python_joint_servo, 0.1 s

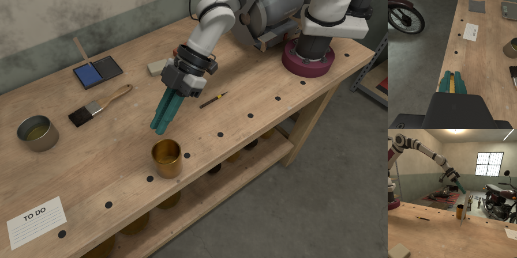R joints 39 42 76 -7 25 -6, 498 -401 196, 50 -40 -77, -63 -78 0, 8. Camera 813 -266 650, -57 -11 -81, -16 99 -2
arm.servo_j([0.677, 0.741, 1.333, -0.119, 0.434, -0.101])
arm.gripper.move(0.008)

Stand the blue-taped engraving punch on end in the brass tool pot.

arm.servo_j([0.677, 0.780, 1.348, -0.104, 0.371, -0.081])
arm.gripper.move(0.006)
